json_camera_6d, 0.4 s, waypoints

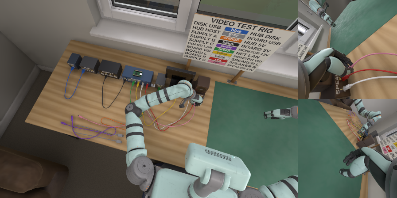R 679 103 953, 3 32 95, -97 -23 11, 20, tips 13 23 104, 20 56 105, 6 56 106. L 274 30 1018, 2 36 93, -100 -6 4, 5, tips 12 -30 105, 20 -47 105, 4 -48 105. Base. Camera 1792, -1 -38 -93
{"right": {"position": [0.679, 0.103, 0.953], "rotation": [-0.256, 0.918, -0.304, -0.966, -0.233, 0.108], "gripper": 0.020, "thumb": [0.013, 0.023, 0.104], "index": [0.020, 0.056, 0.105], "middle": [0.006, 0.056, 0.106]}, "left": {"position": [0.274, 0.030, 1.018], "rotation": [-0.075, 0.932, -0.356, -0.997, -0.064, 0.041], "gripper": 0.005, "thumb": [0.012, -0.030, 0.105], "index": [0.020, -0.047, 0.105], "middle": [0.004, -0.048, 0.105]}, "base": [0.000, 0.000, 0.000]}

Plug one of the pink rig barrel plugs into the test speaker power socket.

{"right": {"position": [0.679, 0.103, 0.953], "rotation": [-0.256, 0.918, -0.304, -0.966, -0.233, 0.109], "gripper": 0.020, "thumb": [0.013, 0.023, 0.104], "index": [0.020, 0.056, 0.105], "middle": [0.006, 0.056, 0.105]}, "left": {"position": [0.307, 0.039, 1.047], "rotation": [-0.326, 0.886, -0.330, -0.945, -0.298, 0.135], "gripper": 0.000, "thumb": [0.014, -0.050, 0.097], "index": [0.018, -0.038, 0.101], "middle": [0.004, -0.038, 0.100]}, "base": [0.000, -0.001, 0.000]}
